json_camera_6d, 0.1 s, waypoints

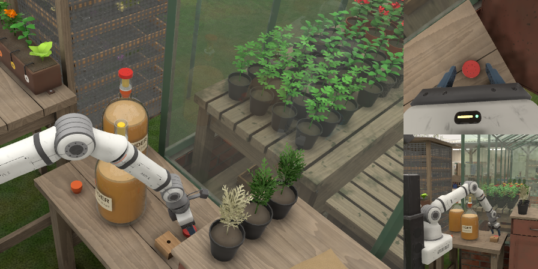R -38 306 1651, 25 64 73, 28 67 -69, 70. Camera 1369, 11 -74 -67
{"arm": {"position": [-0.038, 0.306, 1.651], "rotation": [0.927, -0.376, 0.013, 0.281, 0.669, -0.688], "gripper": 0.070}}

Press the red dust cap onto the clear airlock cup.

{"arm": {"position": [-0.037, 0.306, 1.651], "rotation": [0.926, -0.376, 0.017, 0.284, 0.668, -0.688], "gripper": 0.070}}
